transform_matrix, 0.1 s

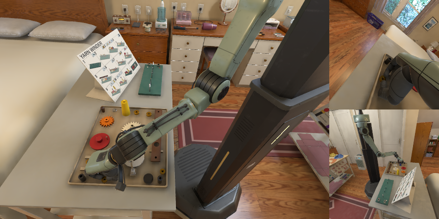R 22 594 7, 0 0 -100, 55 84 0, 5, tips 22 39 128, 24 73 131, 8 52 89, -14 49 79. Base. Camera -282 526 630, 62 -35 -70, -45 -89 5
matrix: -0.836 0.549 0.000 0.022 0.549 0.836 0.000 0.594 0.000 0.000 -1.000 0.007; gripper: 0.005; thumb: 0.022 0.039 0.128; index: 0.024 0.073 0.131; middle: 0.008 0.052 0.089; ring: -0.014 0.049 0.079
base: 0.000 0.000 0.000

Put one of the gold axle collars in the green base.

matrix: -0.836 0.548 0.000 0.022 0.548 0.836 0.000 0.594 0.000 0.000 -1.000 0.007; gripper: 0.003; thumb: 0.023 0.041 0.127; index: 0.025 0.070 0.129; middle: 0.008 0.052 0.086; ring: -0.014 0.049 0.076
